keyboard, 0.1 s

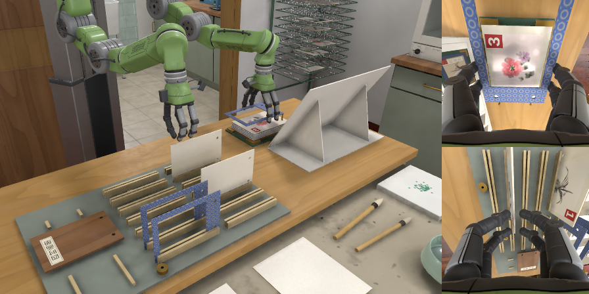R -101 491 956, 9 99 -11, 60 -14 -79, 14, tips 18 -15 146, 18 15 147, -18 15 147, -18 -15 147. L 154 563 1282, 0 100 0, -60 -1 80, 119, tips 19 68 148, 18 -67 147, -18 -67 148, -18 68 148. Base. Camera 651, 1 49 87, 100 -2 0

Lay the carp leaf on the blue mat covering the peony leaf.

R> x1 L> x15
